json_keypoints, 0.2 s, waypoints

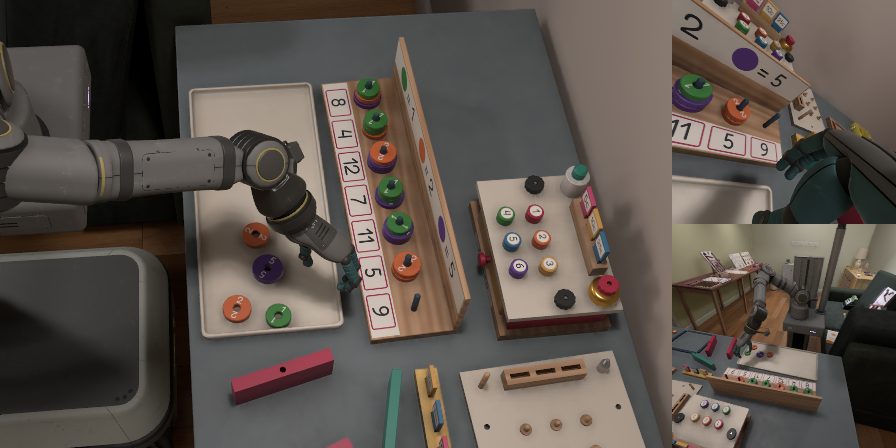R 503 -217 83, -3 -3 -100, 82 -58 0, 44, tips 13 11 104, 18 67 106, 4 68 105. Base. Camera 385 -813 1226, 10 50 -86, 99 -10 6
{"arm": {"points": [506.2, -213.5, 202.8, 477.2, -198.7, 83.0, 529.0, -235.4, 82.8], "thumb": [12.6, 11.4, 104.3], "index": [18.1, 67.5, 105.7], "middle": [3.7, 67.6, 105.2]}, "base": [0.0, 0.0, 0.000]}

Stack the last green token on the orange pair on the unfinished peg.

{"arm": {"points": [451.7, -217.0, 174.2, 410.0, -214.3, 57.3, 464.1, -247.4, 54.5], "thumb": [12.6, 11.2, 104.3], "index": [18.1, 67.3, 105.6], "middle": [3.7, 67.7, 105.2]}, "base": [0.0, -0.1, 0.000]}
